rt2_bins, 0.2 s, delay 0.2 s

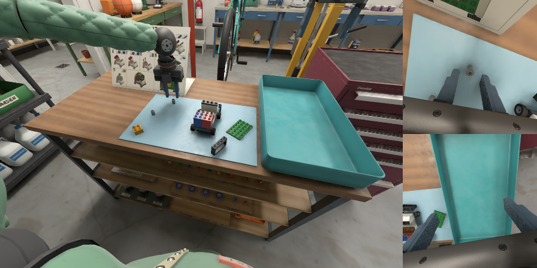R 735 -304 297, 0 0 -100, 0 -100 0, 110. L 719 206 53, 0 0 -100, 0 -100 0, 36. Camera 142 8 417, 69 8 -72, 11 -99 0

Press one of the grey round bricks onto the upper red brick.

0 128 128 128 128 128 128 0 128 128 124 128 128 128 172
